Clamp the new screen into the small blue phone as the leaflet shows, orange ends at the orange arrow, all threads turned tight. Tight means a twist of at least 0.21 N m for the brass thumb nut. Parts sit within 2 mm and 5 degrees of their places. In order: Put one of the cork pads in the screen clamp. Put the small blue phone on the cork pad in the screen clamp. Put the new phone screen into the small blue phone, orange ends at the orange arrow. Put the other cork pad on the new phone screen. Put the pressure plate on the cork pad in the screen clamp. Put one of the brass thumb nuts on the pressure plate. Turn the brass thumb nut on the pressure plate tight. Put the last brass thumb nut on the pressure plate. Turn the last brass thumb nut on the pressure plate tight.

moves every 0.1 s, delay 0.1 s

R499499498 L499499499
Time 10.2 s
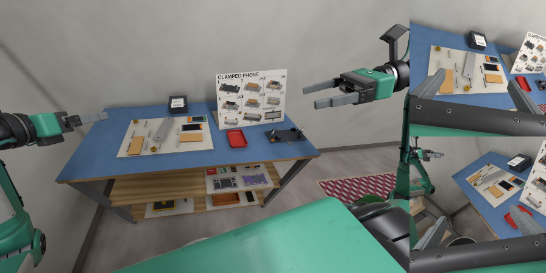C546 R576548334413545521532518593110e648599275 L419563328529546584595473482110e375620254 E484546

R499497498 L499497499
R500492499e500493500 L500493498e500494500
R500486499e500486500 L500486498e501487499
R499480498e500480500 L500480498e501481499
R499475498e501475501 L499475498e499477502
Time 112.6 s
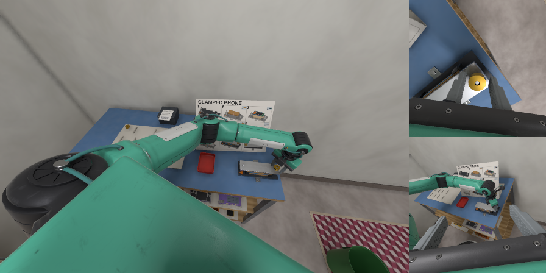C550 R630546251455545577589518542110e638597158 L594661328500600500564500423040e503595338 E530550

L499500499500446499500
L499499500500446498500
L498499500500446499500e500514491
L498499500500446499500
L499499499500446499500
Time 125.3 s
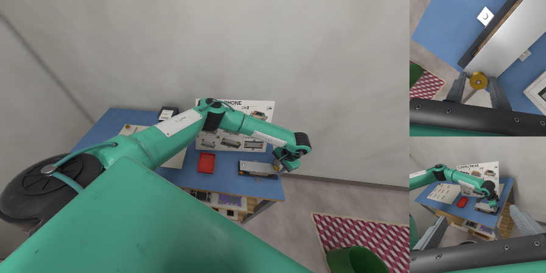C550 R629546251455545577589518542110e638597158 L594662328500600500457500590040e506581342 E530550

L499499499500446499500e499509497
L499499500500446499500
L499499500500446499500
L499499499500446498500
L498499499500446498500
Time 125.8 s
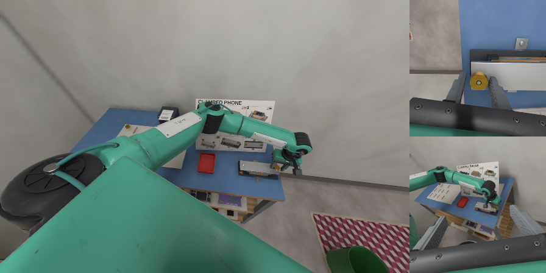C550 R630546251455545577589518542110e638597158 L594662328499600500402499519040e505584342 E530550

L498499500500446498500
L498499500500446499500
L498499499500446499500
L499499499500446499500
L499499499500446498500e500512495
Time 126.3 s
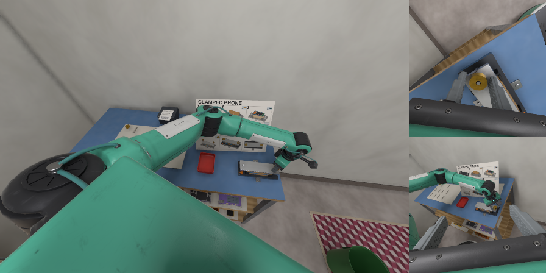C550 R630546251455545577589518542110e638597158 L594662328500600500430500429040e504587341 E530550

L499499499500446499500
L498499500500446499500
L499499500500446499500
L499499499500446499500
L499499499500446499500
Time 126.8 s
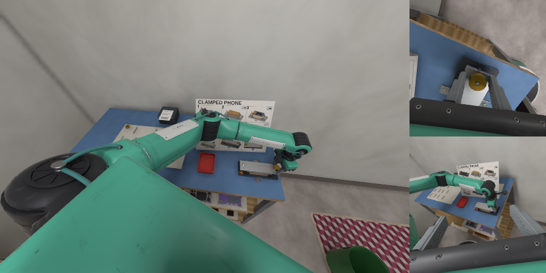C550 R630546251455545577589518542110e638597158 L594662328500600500520500402040e503593339 E530550

L498500499501446499500
L498499500501446499500
L499499499500446498500
L499499499500446499500
L499499500500446499500
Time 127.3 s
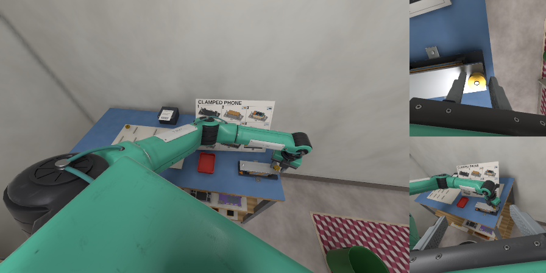C550 R630546251455545577589518542110e638597158 L594662328500600500593500462040e502598337 E530550

L499499500500446499500e501514491
L498499500500446499500
L498499499500446499500
L498499499500446499500
L498500499500446499500
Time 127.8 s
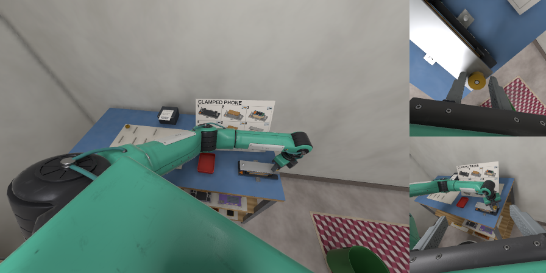C550 R630546251455545577589518542110e638597158 L594662328500600500583500556040e502604333 E530550

L499499500500460499500
L499499500500481500500
hold
L499499499501500500475
hold
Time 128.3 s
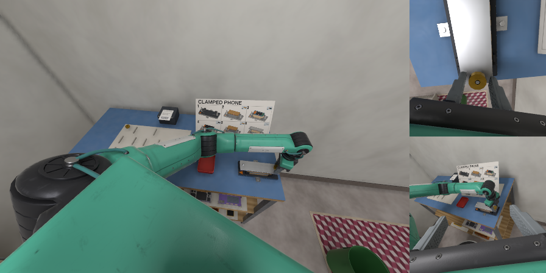C550 R630546251455545577589518542110e638597158 L594662329500600500540500592040e502608331 E530550

hold
hold
hold
L498499500500514500500
L498499500500535500500
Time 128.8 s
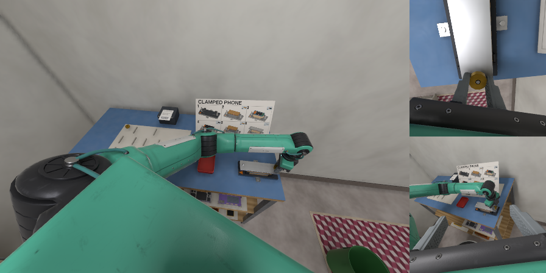C550 R630546251455545577589518542110e638597158 L594662328500600500542500591027e502608331 E530550

L499499500500549501500
L499499500500553501500
L499499501500554501500
L499499501500554501500
L499499501501554502500
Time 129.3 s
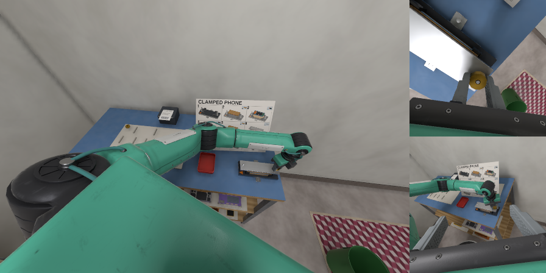C550 R630546251455545577589518542110e638597158 L594662328501600500597499525027e502603335 E530550

L500499501501555502500e505488503
L500499501501555501500
L500499501500554501500
L501499501501554501500
L501499501501554501500
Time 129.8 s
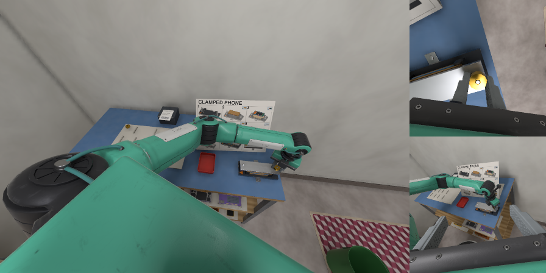C550 R630546251455545577589518542110e638597158 L594662328500600499575499433027e503597338 E530550

L501499501501555501500
L501499501501555501500
L502498500501554501500
L502499500501554501500e505494499
L502499500501555500500
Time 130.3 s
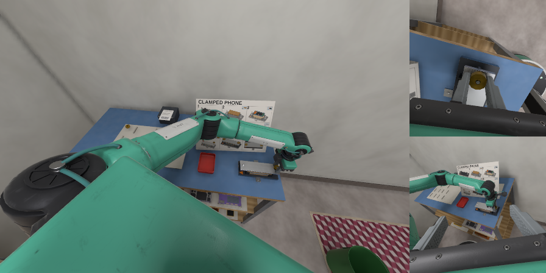C550 R630546251455545577589518542110e638597158 L594662328499600499486499401027e504591340 E530550

L502499499501555500500
L502499499500555500500
L502499499500555501500
L501499499500554501500
L501499498500554501500
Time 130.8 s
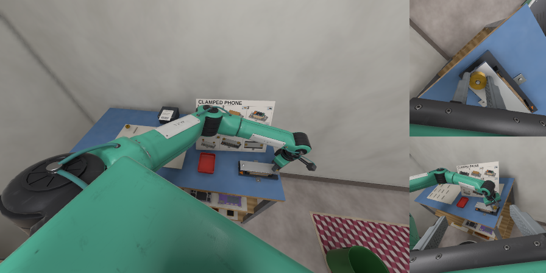C550 R630546251455545577589518542110e638597158 L594662329500600500410500457027e505587341 E530550

L501499498500555501500
L501499498500555501500
L500498498500554501500
L500498498501554502500
L500498498501555502500
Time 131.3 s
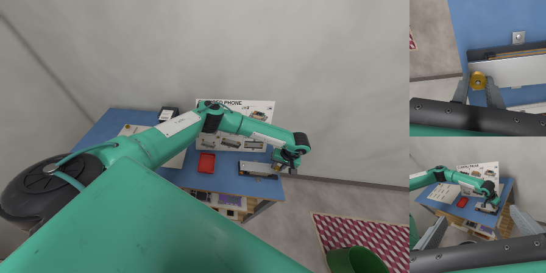C550 R630546251455545577589518542110e638597158 L594662328501600500414501551027e505583342 E530550

L499498499501555502500
L499498499501541501500
L499498499501519501500
L499498499501505501500
hold
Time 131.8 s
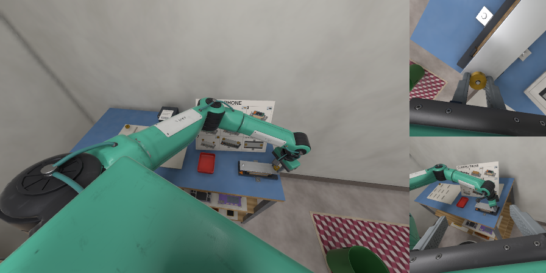C550 R630546250455545577589518542110e638597158 L594663328501600500464501593027e506581343 E530550

L499498499501500501513
hold
hold
L498500500500499500500
hold
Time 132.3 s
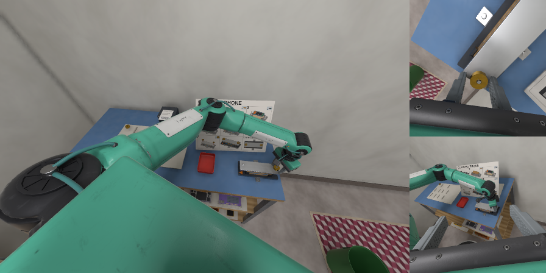C550 R630546251455545577589518542110e638597158 L594662328500600500464500593040e506580342 E530550

L498499500500486499500
L498499500500465499500e500508498
L498499500500451499500
L499499500500447499500
L499499499500446499500
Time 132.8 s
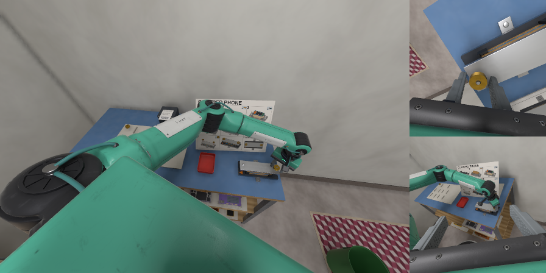C550 R630546251455545577589518542110e638597158 L594662328500600500422500563040e505582342 E530550

L498500499500446499500
L498499500500446498500
L499498500500446498500
L499499499500446499500
L499499499500446499500
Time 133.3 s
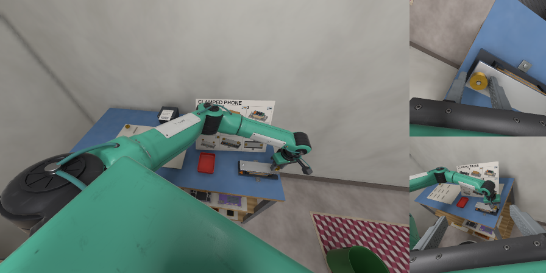C550 R630546251455545577589518542110e638597158 L594662328500600500404500471040e505585342 E530550

L499499499500446499500
L498499500500446498500
L498499500500446498500
L498499500500446499500e499511495
L499499499500446499500
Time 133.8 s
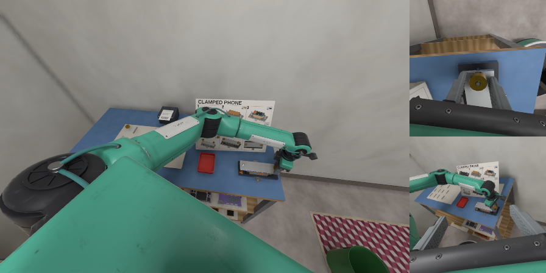C550 R630546251455545577589518542110e638597158 L594662328500600500471500404040e504589341 E530550

L499499499500446499500
L499499499500446499500
L499499500500446499500
L498500499500446499500
L498499499500446499500
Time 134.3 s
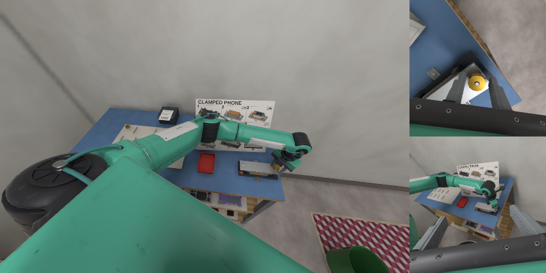C550 R630546251455545577589518542110e638597158 L594662328500600500564500423040e503594339 E530550

L499498499500446499500
L499499500501446499500
L499499500501446499500e501514491
L498499499500447499500
L498499499500460499500
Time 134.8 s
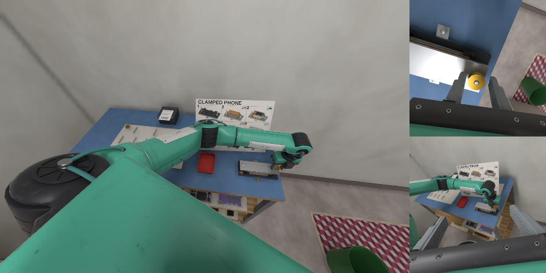C550 R630546251455545577589518542110e638597158 L594662328500600500599500510040e502600336 E530550

L499499500500481499500
L499499500500495500500
L498499500500500500475
hold
hold
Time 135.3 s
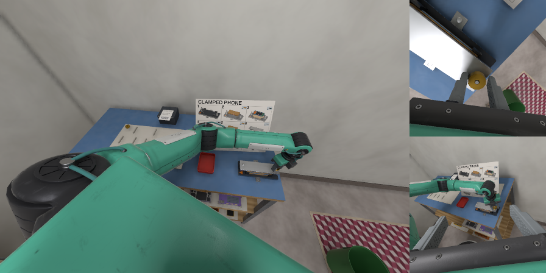C550 R630546251455545577589518542110e638597158 L594662328500600500593500536027e502603335 E530550

hold
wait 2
L500499500500523500500
L500499500500546501500
L500499500500557501500
L500499501501558501500
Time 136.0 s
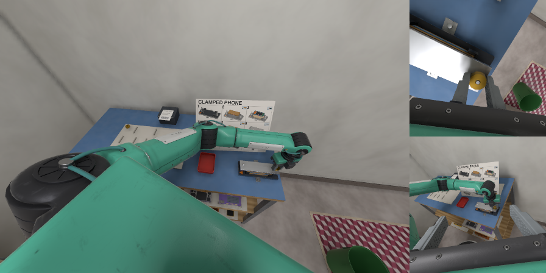C550 R630546251455545577589518542110e638597158 L594662328500600500600500506027e502601336 E530550

L500499501501558501500
L500499501501558501500
L500499501501559501500
L501499500501559501500
L501499500501558502500
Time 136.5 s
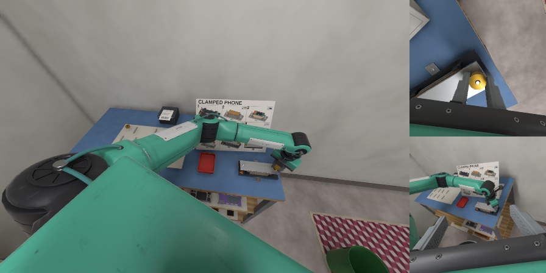C550 R630546251455545577589518542110e638597158 L594662328501600499555499417027e503594339 E530550

L501499500501558501500
L501499500501558501500e504493500
L501499500501559501500
L501499500501559501500
L501499499501557500500
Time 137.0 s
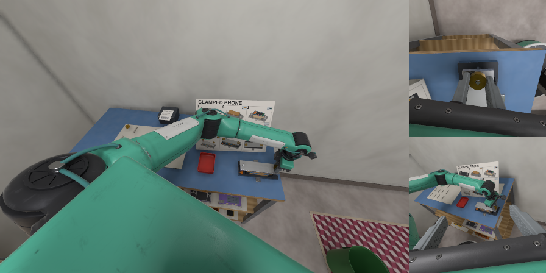C550 R630546251455545577589518542110e638597158 L594662328499600500456499410027e504589341 E530550

L501499499500546500500
L501499499500535500500
L501499499500530500500
L501499499500529501500
L500499499501529501500
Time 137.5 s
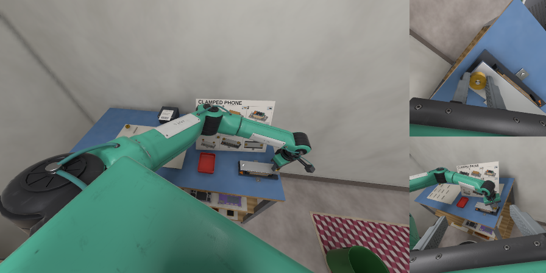C550 R630546251455545577589518542110e638597158 L594662328500600500406500466027e505586342 E530550

L500499499501529500500
L500499499500529500500
L500499499500528501500
L499499500500493500500
hold
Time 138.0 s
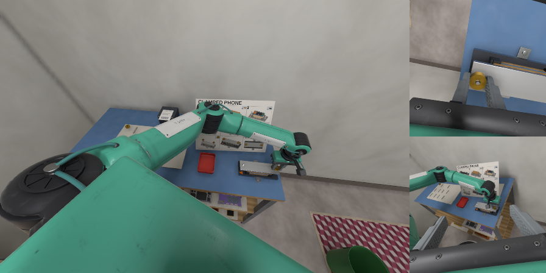C550 R630546251455545577589518542110e638597158 L594662328500600500401500514027e505584342 E530550

hold
hold
hold
L499499499500508499500
L499499499500516500500
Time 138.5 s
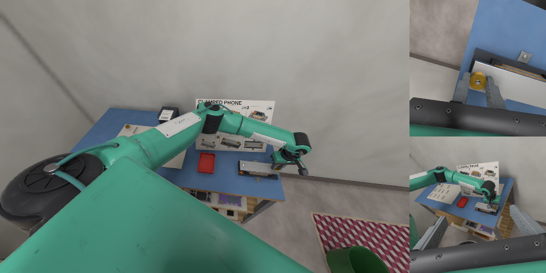C550 R630546251455545577589518542110e638597158 L594662329500600500400500500027e505584342 E530550

L499499499500514500500
hold
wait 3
L498499500
L497498500
hold
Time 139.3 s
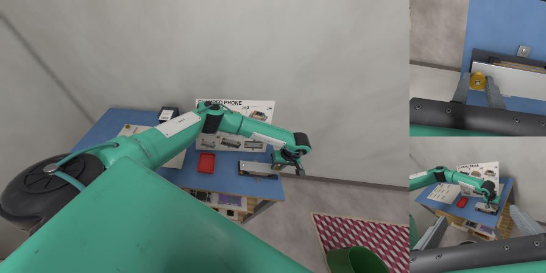C550 R630546251455545577589518542110e638597158 L594662328500600500401500513027e505584342 E530550

hold
hold
L497498499500501500517
L497497499500500499500
L496490500
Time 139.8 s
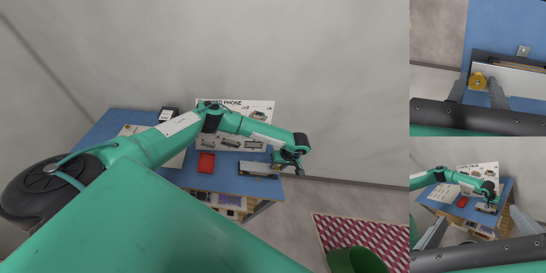C550 R629546251455545577589518542110e638597158 L593662328500600500401500513044e504583342 E530550

L493483502500499500500
L484481505500498500500
L472483508500497500500
L460488512500495500500
L451493514500494500503
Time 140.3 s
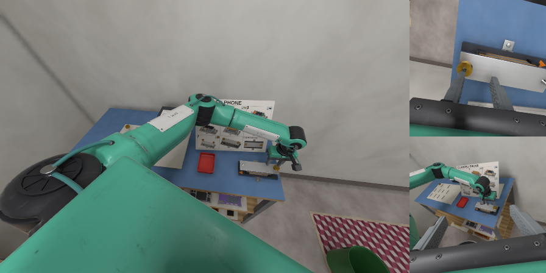C550 R629546251454545577589518542110e638597158 L585654331501600500400501509044e498580348 E530550

L444497516500493500500
L441499517499492500500
L440501518499492500500
L440501518500492500500
L440501518500492501500
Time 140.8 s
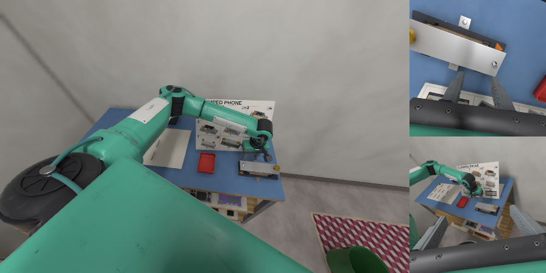C550 R630546250454545577589518542110e638597158 L557654340501600500400501496047e471578359 E530550

L440501518499492501500
L440501518499492500500
L440501518500492500500
L440501518500492500500
L440501518500492501500
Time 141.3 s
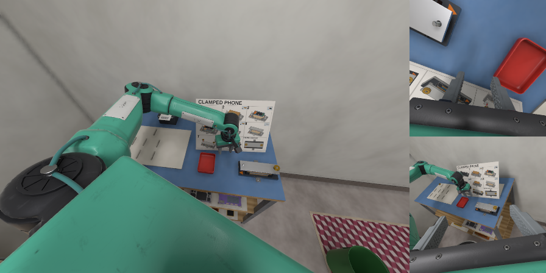C550 R630546250454545577589518542110e638597158 L526654349501600500402501482047e440575361 E530550

L440501518500492501500
L440501517500492500500
L440501517500492500500
L440501518500493500500
L440501518499493500500
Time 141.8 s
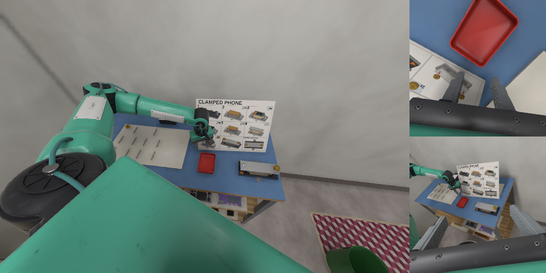C550 R630546250454545577589518542110e639597158 L495655359501600501405501467047e410572353 E530550

L441500517499492500500
L441500517500492501500e459486474
L441501518500492501500e464486474
L441501519500492500500
L441501519500492500500
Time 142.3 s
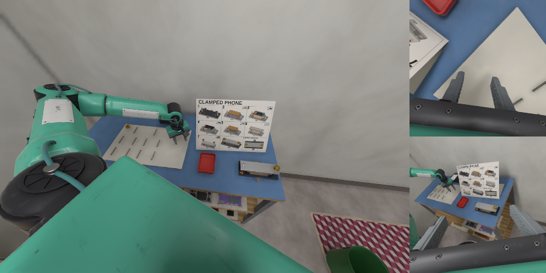C550 R630546251455545577589518542110e639597158 L465656368501600500411501454047e386565339 E530550

L441501520500492500500
L442500521500492500500
L443500523500492500500
L444500524500492500500
L444501524500492501500
